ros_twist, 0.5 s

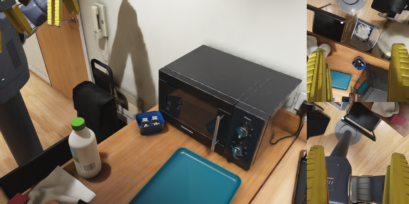R 311 -191 1398, 0 0 -100, -11 -99 0, 110. L 358 71 1373, -4 -1 -100, 10 100 -2, 110. Camera 861 -839 1738, -14 78 -62, 99 17 -1

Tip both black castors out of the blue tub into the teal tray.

right_twist: {linear: {x: 0.000, y: 0.000, z: 0.000}, angular: {x: 0.00, y: 0.00, z: 0.00}}
right_gripper: {position: 0.110}
left_twist: {linear: {x: 0.036, y: -0.034, z: -0.058}, angular: {x: -0.25, y: 1.03, z: 0.40}}
left_gripper: {position: 0.110}
